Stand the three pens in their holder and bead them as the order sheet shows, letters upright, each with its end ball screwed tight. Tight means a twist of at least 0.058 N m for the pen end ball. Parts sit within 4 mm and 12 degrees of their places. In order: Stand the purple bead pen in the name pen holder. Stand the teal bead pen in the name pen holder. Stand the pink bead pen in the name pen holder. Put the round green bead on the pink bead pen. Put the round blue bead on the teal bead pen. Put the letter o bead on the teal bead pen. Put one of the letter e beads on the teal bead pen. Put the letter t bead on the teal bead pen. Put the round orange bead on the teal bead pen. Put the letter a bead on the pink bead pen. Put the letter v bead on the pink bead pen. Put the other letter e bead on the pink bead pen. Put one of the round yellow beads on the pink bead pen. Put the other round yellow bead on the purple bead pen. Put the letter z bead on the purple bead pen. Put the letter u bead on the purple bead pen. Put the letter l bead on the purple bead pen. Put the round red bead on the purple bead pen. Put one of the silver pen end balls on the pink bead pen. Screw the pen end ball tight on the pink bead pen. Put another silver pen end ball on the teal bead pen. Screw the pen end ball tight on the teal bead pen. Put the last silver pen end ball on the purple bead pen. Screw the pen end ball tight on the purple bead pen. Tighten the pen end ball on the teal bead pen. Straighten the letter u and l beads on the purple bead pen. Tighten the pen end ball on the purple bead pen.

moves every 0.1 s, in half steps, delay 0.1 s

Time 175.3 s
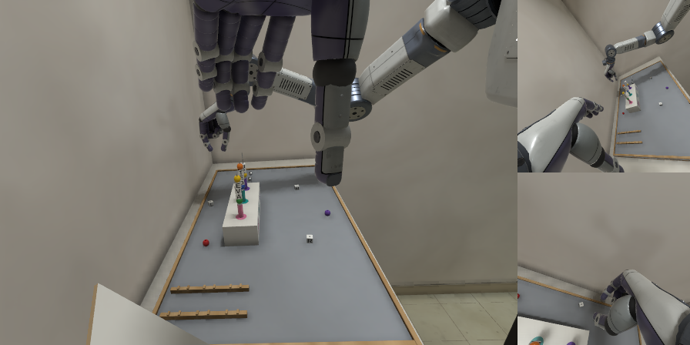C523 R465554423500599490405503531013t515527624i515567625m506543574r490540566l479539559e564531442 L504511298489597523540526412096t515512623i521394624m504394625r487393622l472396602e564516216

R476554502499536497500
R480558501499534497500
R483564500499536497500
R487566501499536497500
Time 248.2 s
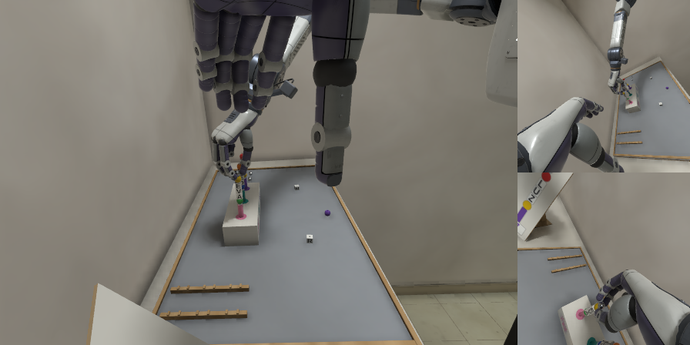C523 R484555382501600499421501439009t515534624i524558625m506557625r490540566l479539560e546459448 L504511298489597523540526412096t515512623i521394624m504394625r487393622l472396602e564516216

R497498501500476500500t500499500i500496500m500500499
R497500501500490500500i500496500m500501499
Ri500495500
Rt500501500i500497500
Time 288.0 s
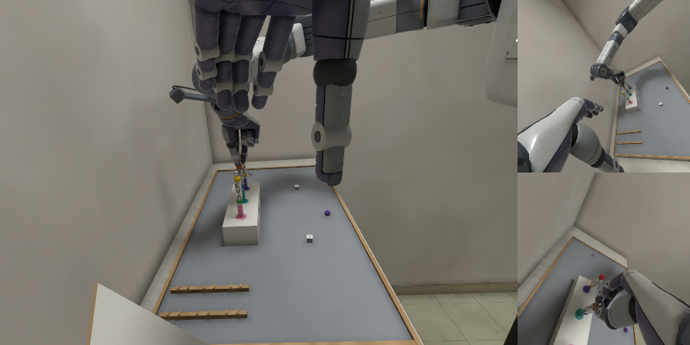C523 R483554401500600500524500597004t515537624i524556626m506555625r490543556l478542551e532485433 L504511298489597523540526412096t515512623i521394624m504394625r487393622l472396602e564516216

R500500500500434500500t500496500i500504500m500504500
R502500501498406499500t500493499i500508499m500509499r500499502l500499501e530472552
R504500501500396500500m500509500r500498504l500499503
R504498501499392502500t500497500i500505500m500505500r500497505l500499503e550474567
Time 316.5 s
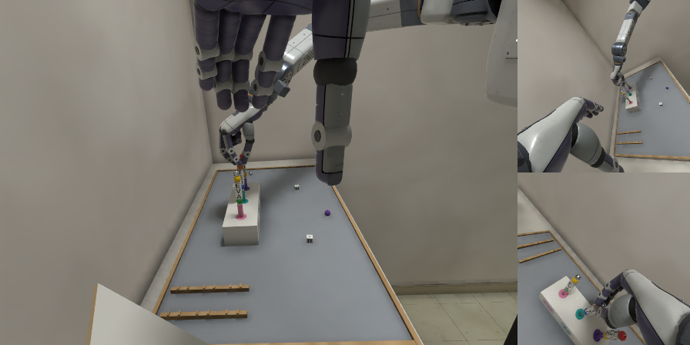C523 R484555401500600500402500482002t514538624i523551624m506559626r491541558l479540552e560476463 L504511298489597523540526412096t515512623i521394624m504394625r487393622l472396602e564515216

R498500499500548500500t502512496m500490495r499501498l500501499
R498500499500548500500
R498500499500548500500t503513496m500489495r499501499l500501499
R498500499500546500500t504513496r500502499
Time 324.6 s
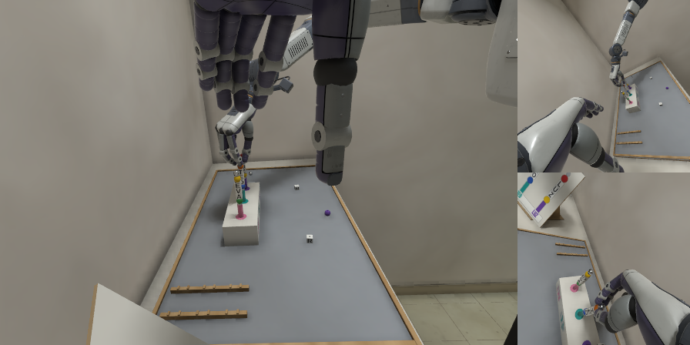C523 R484555402500600500427500431007t515533624i524553625m506557626r490540566l479539559e560472463 L504511298489597523540526412096t515512623i521394624m504394625r487393622l472396602e564515216

R501500498500540500500t500508498m500495498l501500497e512510509
R500500500500546500500t501508498i499495499m500495498r500500497
R500498500500546500500i499496498m500494497r500500497l501501498
R500500500500548500500t501510497i499495498m500493497l500500498
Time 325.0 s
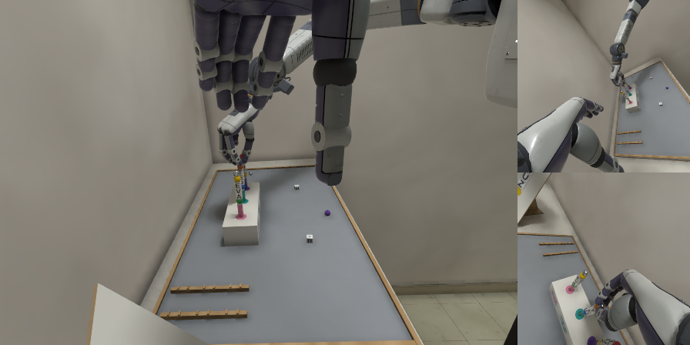C523 R484555402500600500411500454004t515536624i523552625m506557625r490540562l479539556e561474464 L504511298489597523540526412096t515512623i521394624m504394625r487393622l472396602e564516216

R498500499499548502500r500500497l500500498
R498498499499548502500i499497499m499492497l500500498
R498498499500548500500t502510497r500501497l500501498
R498500499500546500500
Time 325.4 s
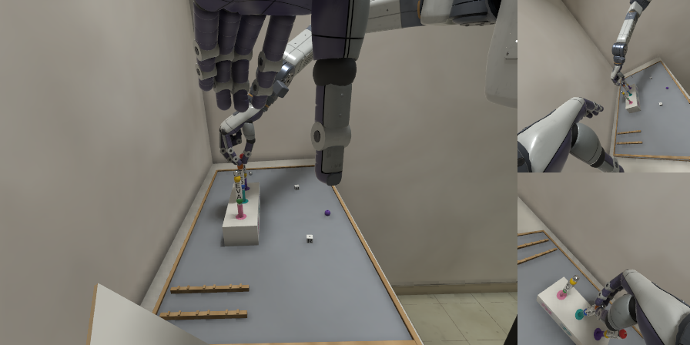C523 R484555401500600500401500489003t514536624i523550624m506557626r491540559l479540554e559477463 L504511298489597523540526412096t515512623i521394624m504394625r487393622l472396602e564516216

R501500498500546500500e475502482
R500500500500548500500t503510497i500500501m500491496r499501498l500501498
R500500500501546498500
R500500500501546498500
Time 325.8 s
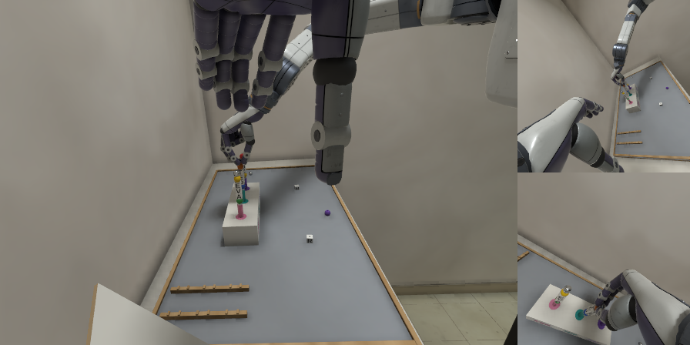C523 R483555401499600500403499523002t514536624i523550624m506558626r490541557l478541552e554478459 L504511298489597523540526412096t515512623i521394624m504394625r487393622l472396602e564516216

R500500500500546500500i500499499m499490495r500502499
R498500499500546500500
R500500500501548498500e468504471
R500500500501548498500t505511497i500501501
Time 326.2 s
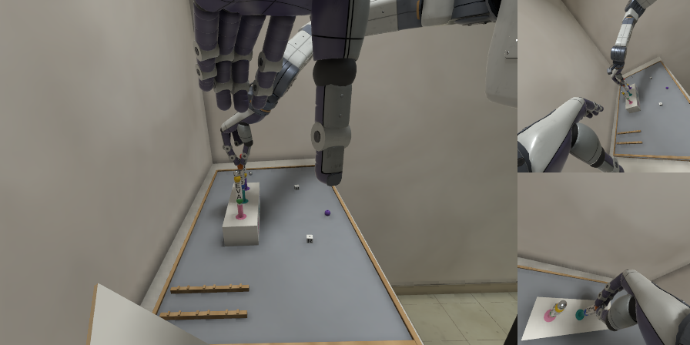C523 R483555401499600499416500555002t513536624i523548624m506558626r490543556l478541551e548480453 L504511298489597523540526412096t515512623i521394624m504394625r487393622l472396602e564516216

R500500500500538500500
R500500500500520500500
Rt501510497i500499499m499489495
Rt501512496i499498499m499488495
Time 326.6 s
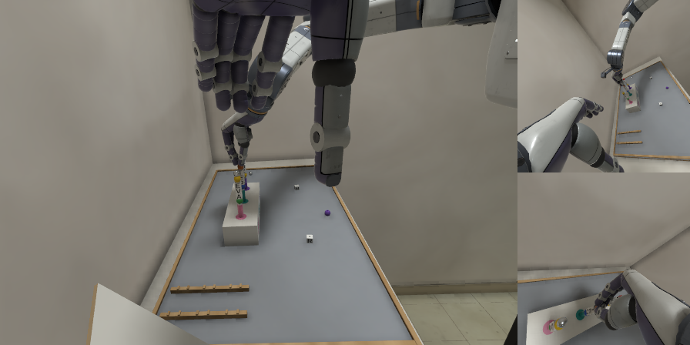C523 R483555401499600499431500572002t516537624i523549625m506557626r490543556l478541551e544481450 L504511298489597523540526412096t515512623i521394624m504394625r487393622l472396602e564516216

Rt501514495m499488494
R502500501500490500500m499487494
R502500501500464500500t502515495i500498499e521488523
R504500501500440500500
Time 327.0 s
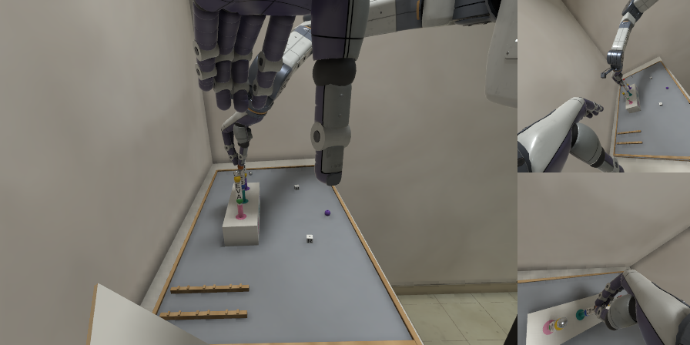C523 R483555401500600499426500567001t516537624i522549624m506557626r490543556l478541551e546480452 L504511298489597523540526412096t515512623i521394624m504394625r487393622l472396602e564516216

R503500503500432500500
R503500503500438500500t499508497m500492496
R502500501500458500500t498500500i499499500m500499500
R500500500499480502500t498497500i500501500m500502500
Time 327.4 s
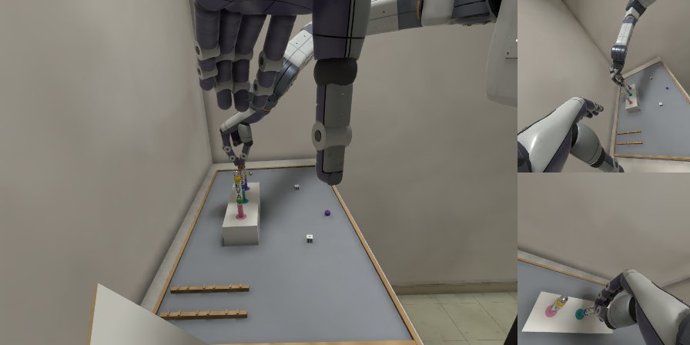C523 R484555401500600500404500528000t518538624i523549624m506556626r490543556l478541551e554479459 L504511298489597523540526412096t515512623i521394624m504394625r487393622l472396602e564516216

R498500499499492502500t498496500i500504500m500504500
Rt498492500i501511500m500508500r500499501l500499501
Rt498489500i500516500m500510499r500499502l501498503
Rt499494500i500512501m501507499r500498506l501498505
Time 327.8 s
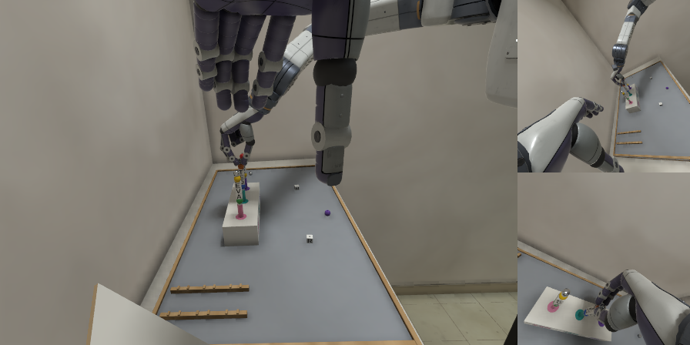C523 R483555401500600500403500523013t516531624i524556624m505562626r490543556l478541551e555479459 L504511298489597523540526412096t515512623i521394624m504394625r487393622l472396602e564516216

Rm501502500r500499504l500499504
R500498500i500502501r500497504
R500480504r500499505l500500502e503484503
R500458513
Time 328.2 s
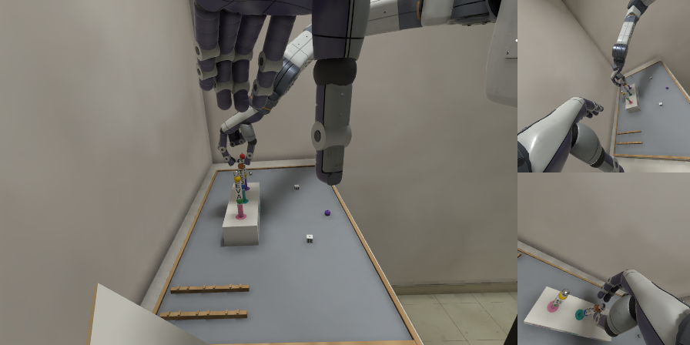C523 R484554401500600500403500523025t515527624i523566625m506567626r490540562l478539556e555478460 L504511298489597523540526412096t515512623i521394624m504394625r487393622l472396602e564516216

R501464543r500501503l501500502
R503484580501498498500
R501500601500496500500l500500502
R502508605500494500500
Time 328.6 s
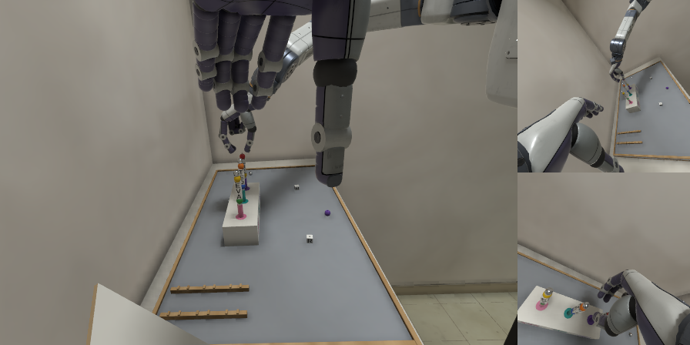C523 R484548413500600500402500522024t515527624i523566625m506566626r490540566l479539558e566476467 L504511298489597523540526412096t515512623i521394624m504394625r487393622l472396602e564516216

R503520601500490500500l500500501e559502530
R503530597500484500500e552502526
R502542592500480500500e542506518
R502552588500476500500e532510512
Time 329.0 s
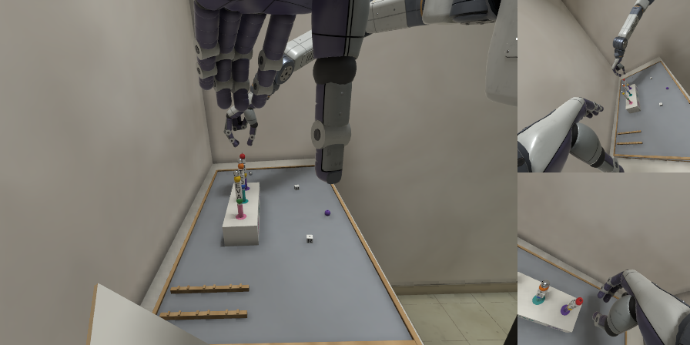C523 R484553435500600500401500512024t515527624i523566625m506566626r490540566l478539559e577477472 L504511298489597523540526412096t515512623i521394624m504394625r487393622l472396602e564516216

R501560585500474500500e517508506
R502562582500472500500
R502560575500472500500
R501552566499476502500
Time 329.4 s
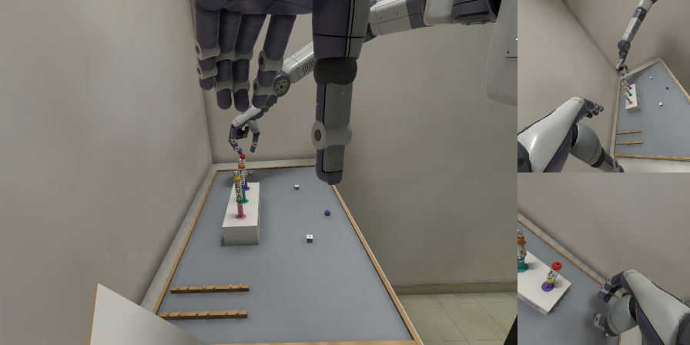C523 R485566453501600499400501493024t515527624i523566625m506566626r490540566l478539559e579479472 L504511298489597523540526412096t515512623i521394624m504394625r487393622l472396602e564515216

R501550562501478503500e495536496
R500550564502476501500e496554494
R501552562500476500500e495564490
R502550558499478502500
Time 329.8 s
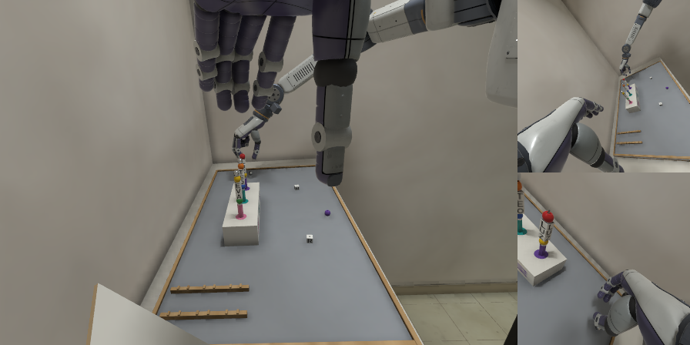C523 R485577467501600500403500476024t515527624i523566625m506566626r490540566l478539559e577490471 L504511298489597523540526412096t515512623i521394624m504394625r487393622l472396602e564516216

R503544550499480502500
R501528532502486501500
R500512513502494501500
hold
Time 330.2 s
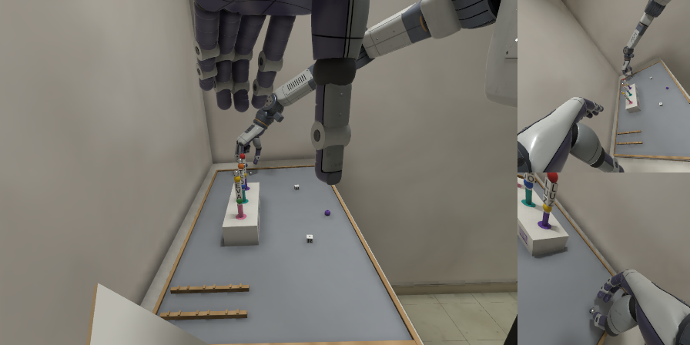C523 R485585476500600499407500464024t515527624i523566625m506566626r490540566l478539559e574497468 L504511298489597523540526412096t515512623i521394624m504394625r487393622l472396602e564516216

hold
hold
hold
R500500500
hold
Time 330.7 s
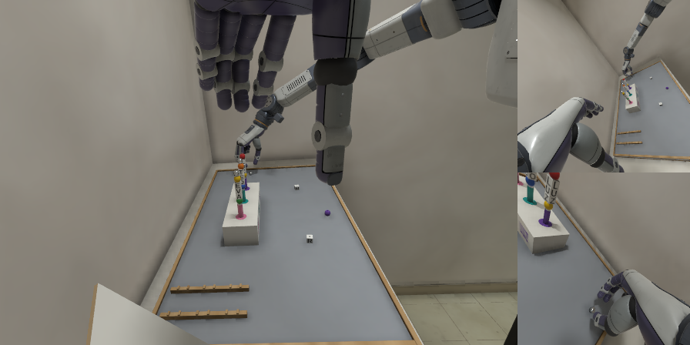C523 R485585476500600500407500464024t515527624i523566625m506566626r490540566l478539559e575497468 L504511298489597523540526412096t515512623i521394624m504394625r487393622l472396602e564516216

R500506500
R500528504500498500500
R500546506501498498500
R498546506
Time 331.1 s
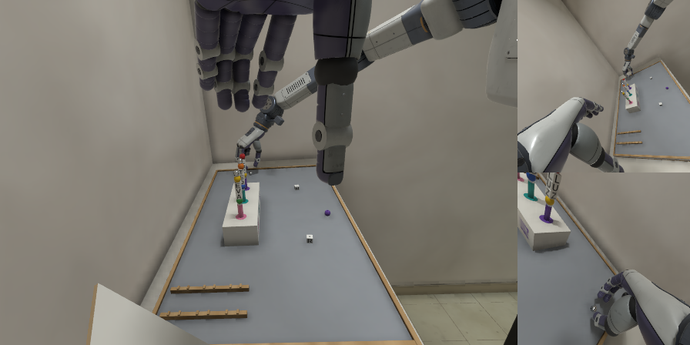C523 R485590477500600500407500463024t515527624i523566625m506566626r490540566l478539559e572501466 L504511298489597523540526412096t515512623i521394624m504394625r487393622l472396602e564516216

R497534501
R500518500
hold
hold
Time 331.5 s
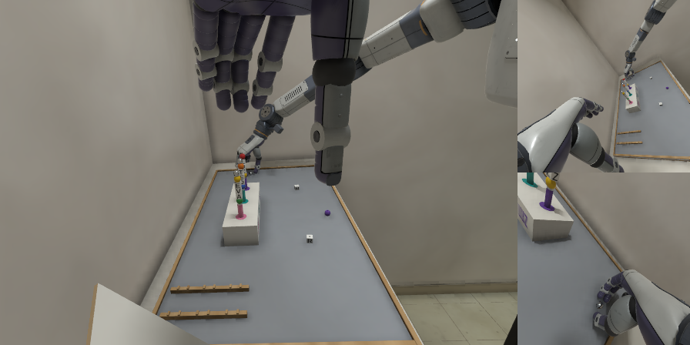C523 R485595477500600500407500463024t515527624i523566625m506566626r490540566l478539559e571504464 L504511298489597523540526412096t515512623i521394624m504394625r487393622l472396602e564516216

Rt500504500i500495500m500494500
hold
Ri500495500
Rt499503500i500495500m500493499
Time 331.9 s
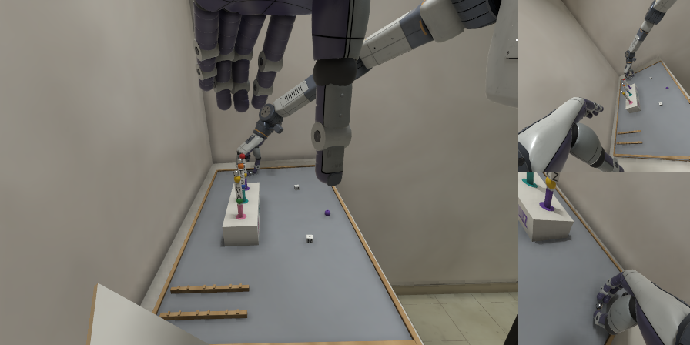C523 R485595477500600500407500463016t516530624i523561626m507562626r490540566l478539559e571504464 L504511298489597523540526412096t515512623i521394624m504394625r487393622l472396602e564516216

Rt499503501i500495500m500494500
Rt500503501i500494500m500494500
Rt500504500i500493499m500495500
Rt500506499i500492499m500494499
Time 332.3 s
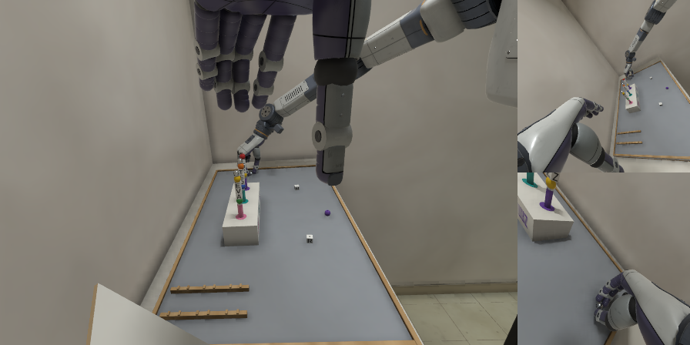C523 R485594477500600500407500463008t515534625i524557626m507555626r490540566l478539559e571504464 L504511298489597523540526412096t515512623i521394624m504394625r487393622l472396602e564516216

Rt500503499i500494499m500497499
Rt501506498i499496498
Rt501511497i498495498m499497498r500500497l501500498
Rt501511497i498495498
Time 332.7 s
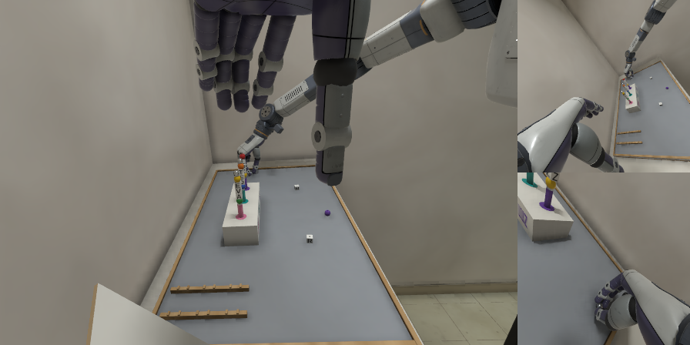C523 R485595477500600500407500463004t515535624i524555626m507554625r490540565l479539559e571504464 L504511298489597523540526412096t515512623i521394624m504394625r487393622l472396602e564516216

Rm499496498r500500497l501501497
Ri499494498r500500497
Rl500500498
Rr500500497l500500498
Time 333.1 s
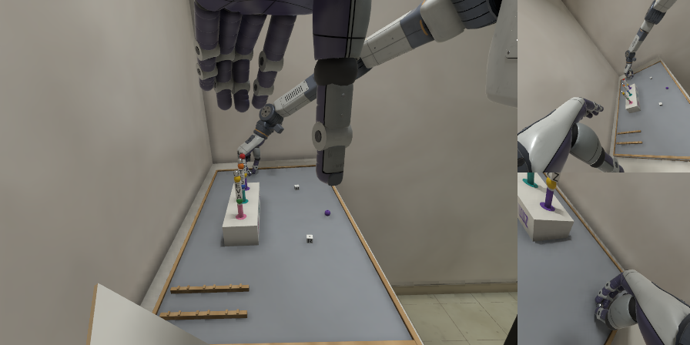C523 R485595477500600500407500463003t515536624i524555626m506553625r490540561l479540556e571504464 L504511298489597523540526412096t515512623i521394624m504394625r487393622l472396602e564516216

hold
R501496498500498500500r500500497l500501498
R501474492500496500500
R497450480500492500500i497492497r500501498l500501498
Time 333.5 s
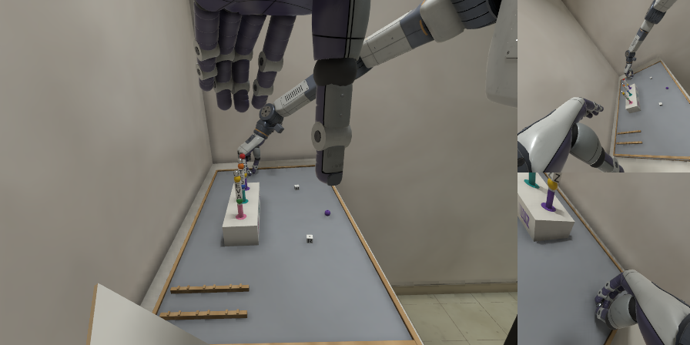C523 R485593476500600500408500462001t514537624i525556626m506551624r490540558l479541553e572502465 L504511298489597523540526412096t515512623i521394624m504394625r487393622l472396602e564516216

R498436459500482500500
R499432440500472500500e513458517
R497432433500470500500t502508497i498493497m501499500r499501499l500501499e508458514
R497434433498470499500
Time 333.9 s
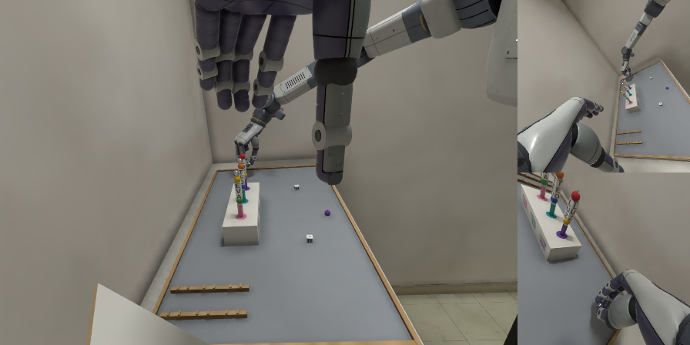C523 R485578465500600501416500446002t514537624i524556626m506551624r490541557l478541552e575493469 L504511298489597523540526412096t515512623i521394624m504394625r487393622l472396602e564516216

R498436435498470499500
R497432433498468499500t502508498r500501499
R497432433500468500500
R498432431500468500500
